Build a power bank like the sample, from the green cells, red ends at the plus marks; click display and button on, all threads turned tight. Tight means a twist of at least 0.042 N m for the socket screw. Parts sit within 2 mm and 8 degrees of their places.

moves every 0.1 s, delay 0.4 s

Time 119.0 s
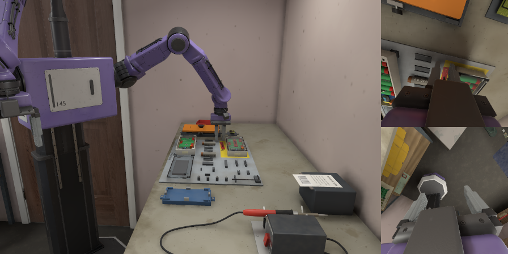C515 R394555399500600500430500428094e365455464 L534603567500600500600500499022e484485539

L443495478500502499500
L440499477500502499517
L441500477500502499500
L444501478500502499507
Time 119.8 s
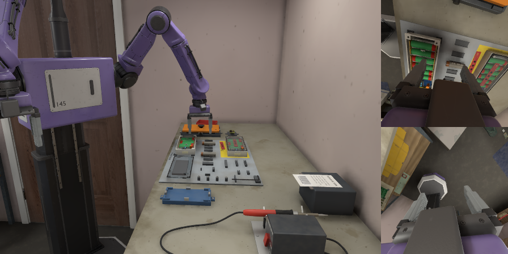C515 R394555399500600500430500428094e365456464 L504593555504600500600496496094e463465533

L498511499
hold
hold
hold
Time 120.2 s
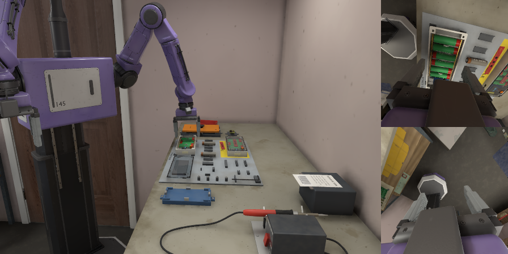C515 R393555399500600500430500428094e365456464 L493597551504600500600496494094e463465536

hold
L500506500
L500511500
L500513500
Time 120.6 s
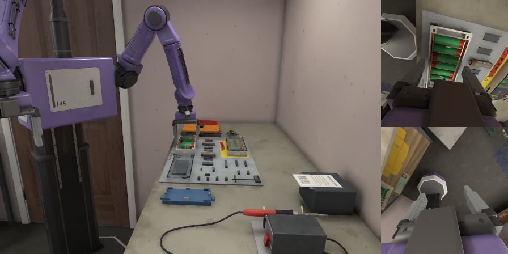C515 R393555399500600500430500428094e365456464 L493599551504600500600496494094e464465537

L501511500
hold
hold
L500500500
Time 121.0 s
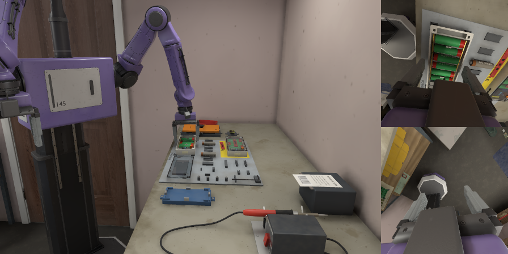C515 R393555399500600500430500428094e365456464 L493601551504600500600496494094e467467539

L500500500500500499494
hold
hold
L499500500500500500494
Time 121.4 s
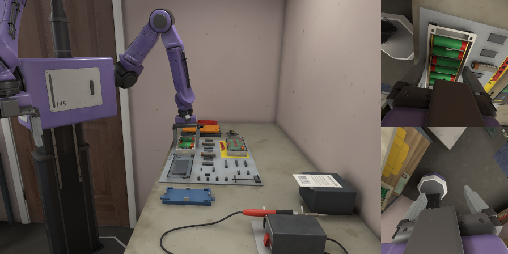C515 R394555399500600500430500428094e365456464 L493603551504600500600496494094e469468540

hold
L499500500500500500494
hold
hold
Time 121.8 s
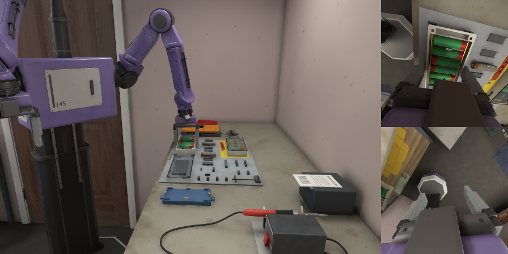C515 R394555399500600500430500428094e365456464 L493603551505600500600495495083e469468541

hold
hold
hold
L500499500
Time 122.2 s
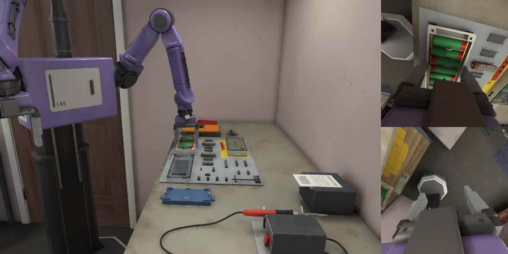C515 R394555399500600500430500428094e365456464 L493603551505600500600495495083e469468541

L500498500
hold
L500498500500501500500
L499498500
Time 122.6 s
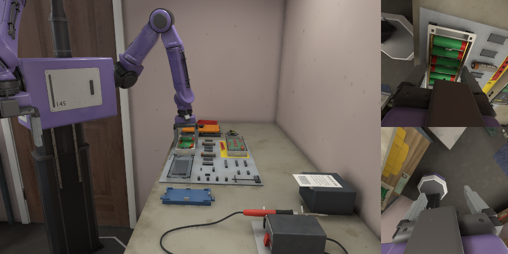C515 R394555399500600500430500428094e365456464 L493603551504600500600496495083e469468541

L498498500500502500500
hold
L498499500500501501500
L499499500500500502500
L499500500500500503500
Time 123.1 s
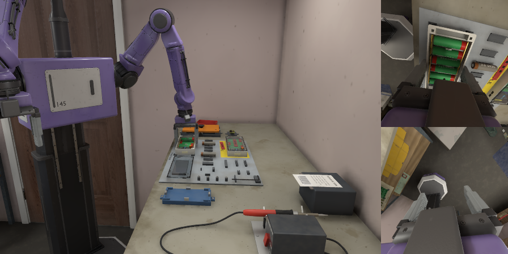C515 R394555399500600500430500428094e365456464 L493603551504600500600496494083e469468541

hold
L500500499500500502500
L500500500
L500500500
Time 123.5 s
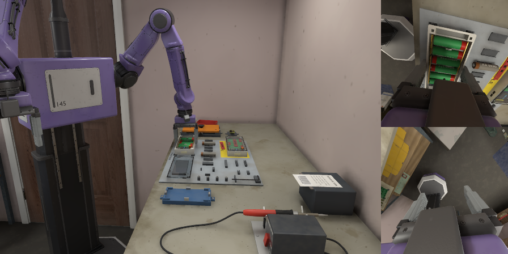C515 R394555399500600500430500428094e365456464 L492603551503600500600497493083e469468539

hold
hold
L500500500500500501511
hold
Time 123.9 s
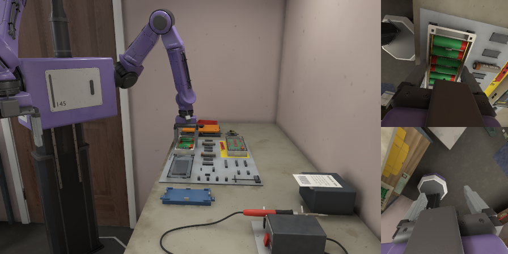C515 R394555399500600500430500428094e365456464 L493604551500600501600500493083e470469537

hold
hold
L500495500
L501487501
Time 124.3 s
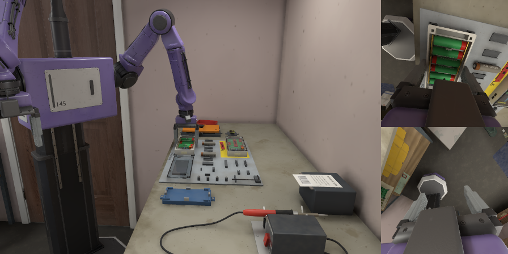C515 R394555399500600500430500428094e365456464 L493604551500600501600500493094e470469537

L508482503500500499482
L519483507
L536489513500499499466
L556496521500498499500e518516495
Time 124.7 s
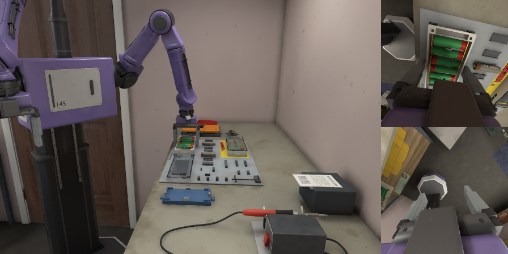C515 R394555399500600500430500428094e365456464 L493603551500600501600500493094e468468536

L571503525500497498472
L572504526501497498500
L570504524501497497500
L564501524501497497500
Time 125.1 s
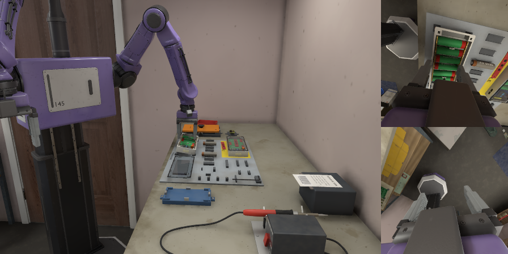C515 R392555398501600500430501428094e365455464 L498596553499600500600501493049e468469533

L555506521500497497500
L544516516
L531523510500498498500
L522523505501498497500
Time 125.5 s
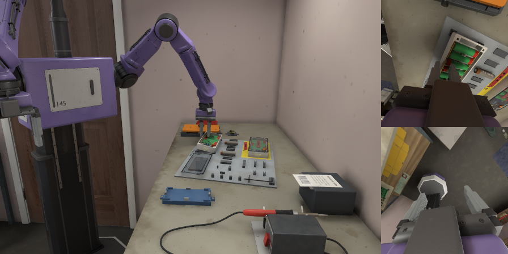C515 R393555399500600500430500428094e365455464 L520598562498600500600502496024e478478535

L514517502
hold
hold
hold
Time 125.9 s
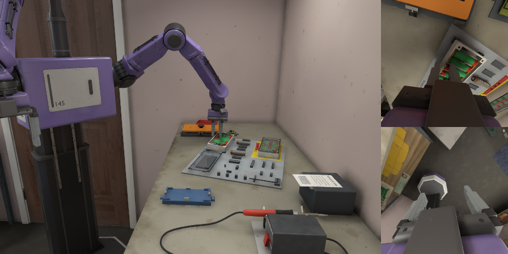C515 R393555399500600500430500428094e365455464 L531602567497600499600503497025e484486539

hold
hold
L509512501
L507510501
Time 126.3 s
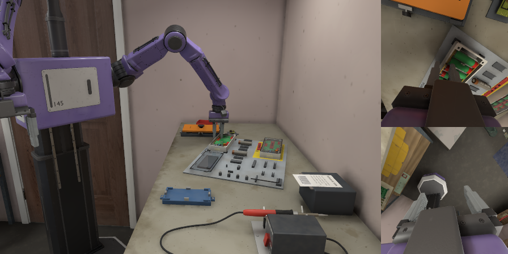C515 R392555399501600500430501428094e365455464 L532602567499600500600501497024e485486539

L505508501
L503505500
L501503500
L500500500
L500497499
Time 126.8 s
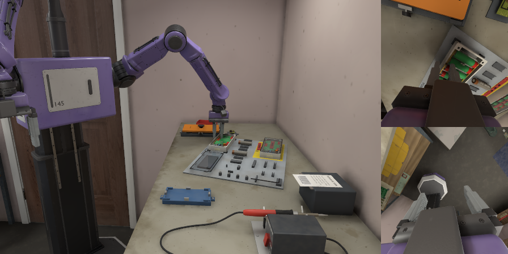C515 R392555399500600500430500428094e365455464 L532602567499600500600501497024e484486539

L500495499
L501491499
L500489499
L501487500
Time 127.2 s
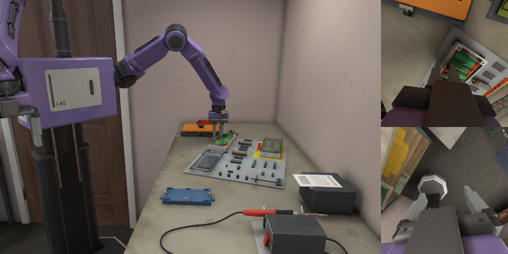C515 R394555399500600500430500428094e365455464 L531602567499600500600501498022e483484538

L500489500500500500503
L500493500500500500503
hold
hold
